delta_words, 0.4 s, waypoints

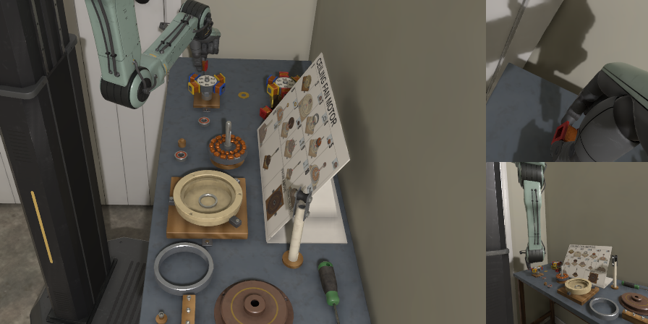R -82 963 1548, 1 100 0, 23 0 97, 10, tips 20 36 148, 21 77 150, 9 53 76, -13 51 68. Base. Camera 1019, 3 66 75, 100 -5 0

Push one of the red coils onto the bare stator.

R right 5 up 7 near 6 cw 26 close 10t501515496i502486496m500501500r500501500
